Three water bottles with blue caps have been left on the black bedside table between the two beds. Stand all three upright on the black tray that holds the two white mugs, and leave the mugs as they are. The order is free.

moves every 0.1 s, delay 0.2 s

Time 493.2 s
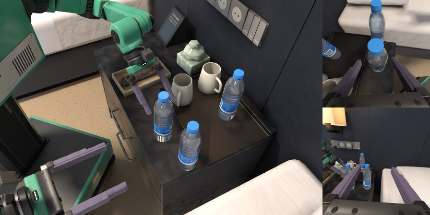C552 R474619306586510550550503414080e353631278 L498665374543575450424500435080e434633466

L504508494
hold
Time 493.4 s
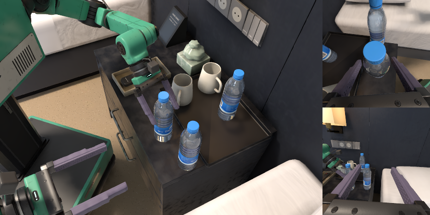C552 R474619306586510550550503414080e353631278 L501670371543575450424500435080e436637461

L499500500
hold
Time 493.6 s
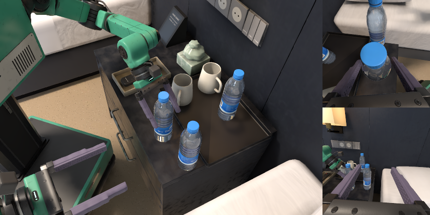C552 R474619306586510551550503414080e353631278 L501672370543575450424500435080e436638459

L499499500500500500460
L499499500500500500460
